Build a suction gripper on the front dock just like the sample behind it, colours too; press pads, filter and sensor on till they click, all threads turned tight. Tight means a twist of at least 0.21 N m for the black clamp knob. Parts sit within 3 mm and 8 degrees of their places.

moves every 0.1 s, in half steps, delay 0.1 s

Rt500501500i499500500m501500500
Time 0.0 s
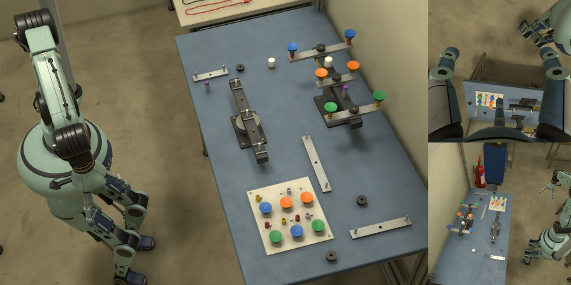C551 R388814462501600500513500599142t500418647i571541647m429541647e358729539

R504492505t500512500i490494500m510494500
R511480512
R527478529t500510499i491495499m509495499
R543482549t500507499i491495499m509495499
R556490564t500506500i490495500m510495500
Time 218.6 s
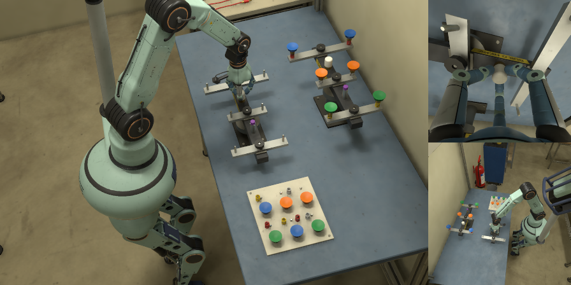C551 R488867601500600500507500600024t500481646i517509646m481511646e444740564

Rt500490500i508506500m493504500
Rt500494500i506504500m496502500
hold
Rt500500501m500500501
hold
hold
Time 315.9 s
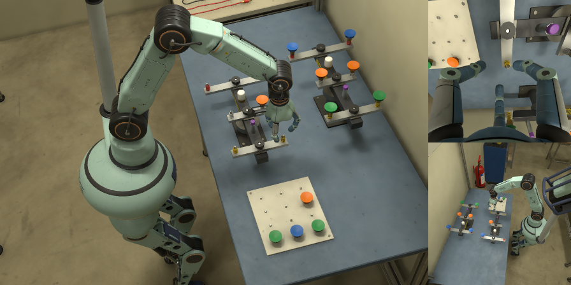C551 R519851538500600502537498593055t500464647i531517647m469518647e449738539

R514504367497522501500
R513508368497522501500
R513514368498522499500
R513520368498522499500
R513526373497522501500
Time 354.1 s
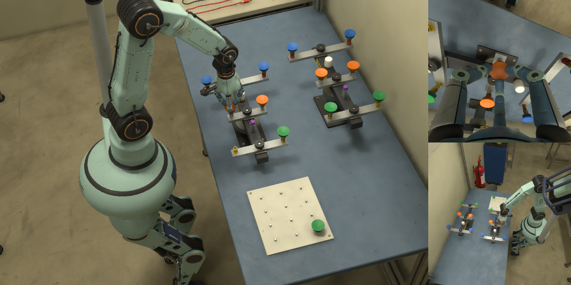C551 R478856578501600501499499600028t500474649i516510646m482510647e427730548

Rt500507497
R503496495499502502500t500496497i520511502m483510501
R510476485499506502500t500489498i526514501m477513500
R523464465500512500500i520511499m486508499
R537466436500518500500t500494500i502501498m498501499
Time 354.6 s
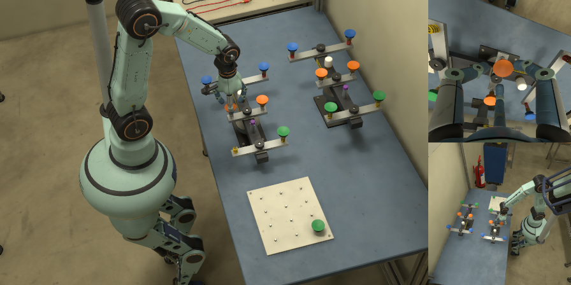C551 R480853576500600501503499600059t500468647i535520648m466520648e426729547

R551478414500522500500i494496499m505497499
R562490400500524500500i492496499
R568498389497526501500i495497500
R568500387497526501500
R567500388497526501500
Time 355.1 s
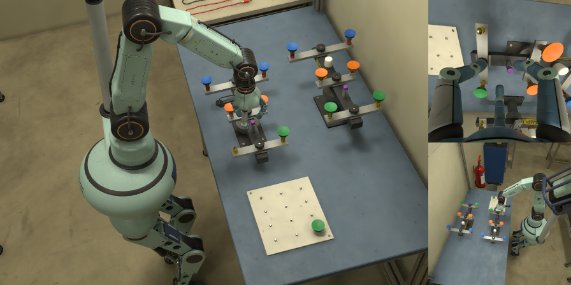C551 R495848551500600501524499597056t500464647i532518647m469518647e429730543

R568502387498526499500
R567504388498526499500
R568504387498526499500
R569506388497526501500
R569510388497528501500
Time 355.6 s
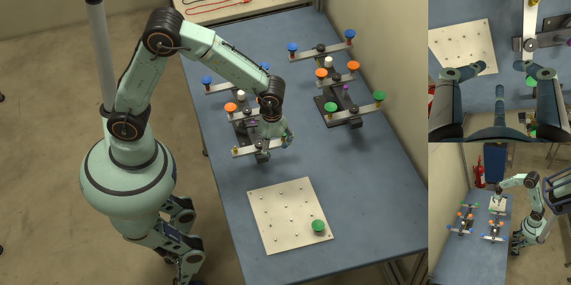C551 R514849520500600502547499588056t500464647i531518647m469518646e443735535

R566514390498526499500
R567518388497526498500
R566526390497526498500
R565534394498526499500
R562548400498526499500
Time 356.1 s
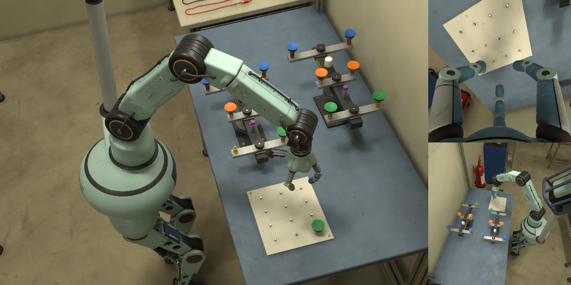C551 R532853491499600501567499574056t500464647i531518647m469518646e461748521

R558566406498526499500
R544576428498524499500
R525582457498522499500
R511568483498514499500
R505546496498506499500
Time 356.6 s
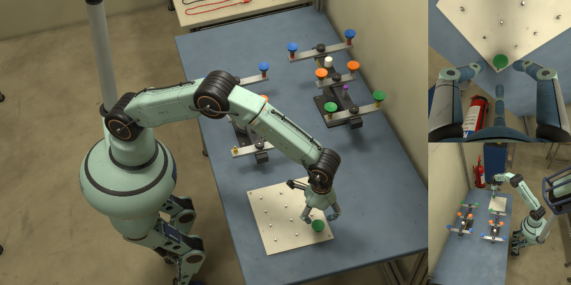C551 R543871472499600501582500558056t500464647i531518647m469518646e475769507

R502522501498502499500
R500508500
R500502500
hold
hold
hold
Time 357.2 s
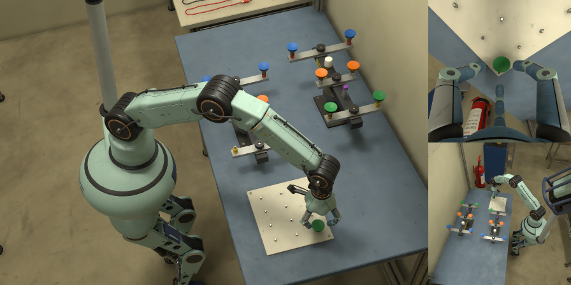C551 R543876472499600501582500557056t500464647i531518647m469518646e477773506

R501510503
R502522504499500497500
R502532504
R502536504
R501534503
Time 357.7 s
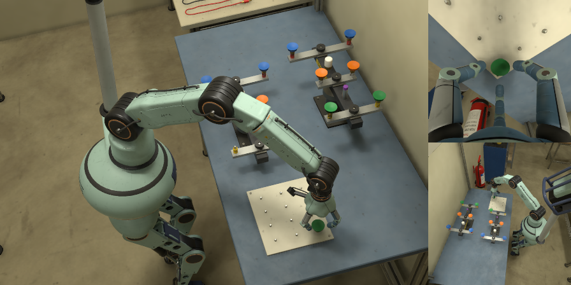C551 R544881472500600500582500557056t500464647i531518647m469518646e477774506

R500526500
R500516500
R500510500
hold
hold
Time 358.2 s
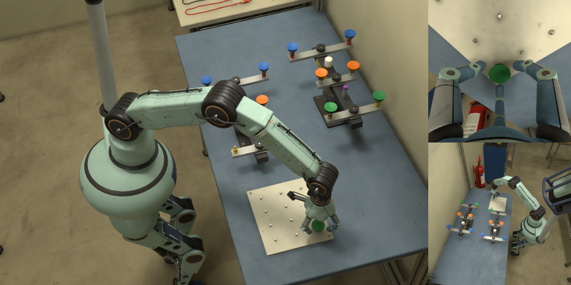C551 R544886473500600500582500557056t500464647i531518647m469518646e479777506

R500500500
hold
Rt500505500i495497500m504497500
hold
Rt500505500i495497500m504497500
Rt500505500i495497500m504498500
Rt500505500i495497500m504498500
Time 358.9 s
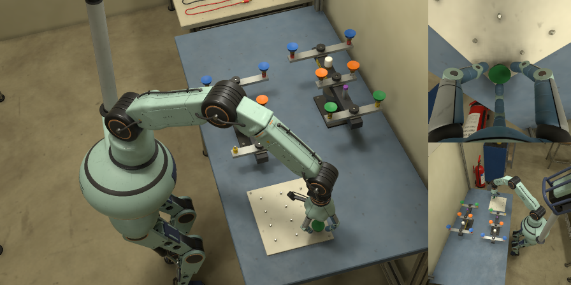C551 R544886473500600500582500557045t500469647i526515647m473515646e479777506

Rt500505500i495497500m504498500
Rt500505500i498499500m504498500
Rt500503499i495497498m504498499
Rt500507497i489494495m510494496
Rt500512495i484491492m515491493
R500496500t500512495i484491492m515491493
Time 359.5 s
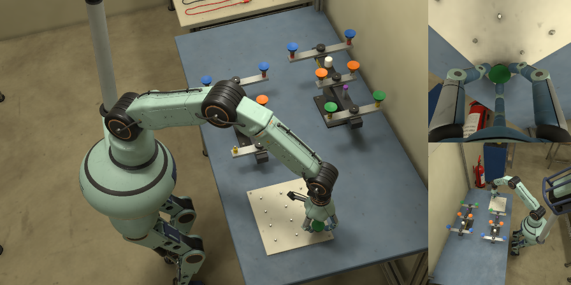C551 R544886473500600500582500557038t500474647i522513647m476514647e479777506

R499478502
R496456502500498500500i486492494
R489430510500494500500
R480410520500490500500
R461404542500488500500
